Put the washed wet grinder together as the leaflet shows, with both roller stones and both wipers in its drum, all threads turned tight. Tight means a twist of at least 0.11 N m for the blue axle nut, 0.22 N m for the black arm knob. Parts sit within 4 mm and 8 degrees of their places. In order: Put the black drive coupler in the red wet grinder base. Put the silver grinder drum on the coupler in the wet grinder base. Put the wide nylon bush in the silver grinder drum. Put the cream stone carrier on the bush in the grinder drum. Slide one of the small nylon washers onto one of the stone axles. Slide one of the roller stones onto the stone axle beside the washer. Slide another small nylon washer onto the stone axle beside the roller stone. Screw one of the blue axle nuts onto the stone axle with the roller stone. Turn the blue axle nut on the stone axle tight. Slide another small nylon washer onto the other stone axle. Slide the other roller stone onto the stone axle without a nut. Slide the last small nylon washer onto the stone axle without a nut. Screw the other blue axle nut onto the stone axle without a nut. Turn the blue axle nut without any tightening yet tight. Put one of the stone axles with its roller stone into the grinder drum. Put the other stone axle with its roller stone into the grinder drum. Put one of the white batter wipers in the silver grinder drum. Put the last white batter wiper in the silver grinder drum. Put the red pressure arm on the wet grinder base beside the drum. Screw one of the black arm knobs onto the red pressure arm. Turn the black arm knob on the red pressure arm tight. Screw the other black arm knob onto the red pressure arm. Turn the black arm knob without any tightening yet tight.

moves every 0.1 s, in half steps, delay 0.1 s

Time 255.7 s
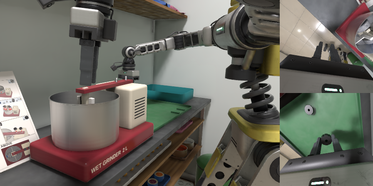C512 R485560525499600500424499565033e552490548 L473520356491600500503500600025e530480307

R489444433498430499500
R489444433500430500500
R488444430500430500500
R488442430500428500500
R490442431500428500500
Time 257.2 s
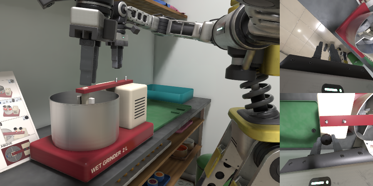C512 R476520467500600500474500403033e522474521 L473520356491600500503500600025e530480307

R489504428500436500500
R490510437499446502500
R492516457497462501500
R496520475500478500500
R499514489500490500500
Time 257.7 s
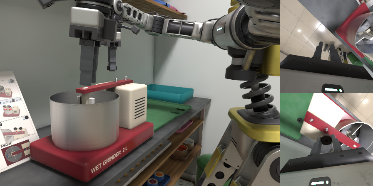C512 R473522449500600500527500404033e515476508 L473520356490600500503500600025e530480307

hold
hold
hold
hold
R509504503
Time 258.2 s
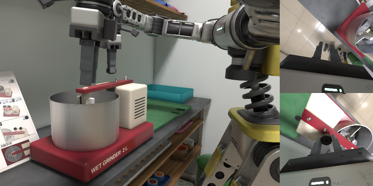C512 R473524448500600500531500405033e514476507 L473520356491600500503500600025e530480307

R518510508
R520512509
R519510507
R511510504
R504512501
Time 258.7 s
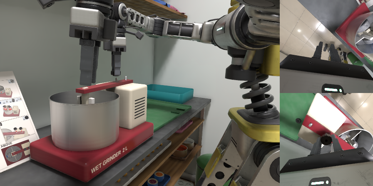C512 R477526450500600500531500405033e516478510 L473520356491600500503500600025e530480307

R500514500
R500514500
R500514500
R500516500
hold
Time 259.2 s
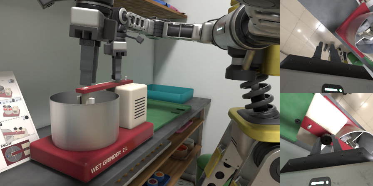C512 R478530450500600500531500405033e516479511 L473520356491600500503500600025e530480307

hold
hold
R498504499500548500500
R498504499500594500500
R497504501500612500500e499492497
R499504502500612500500
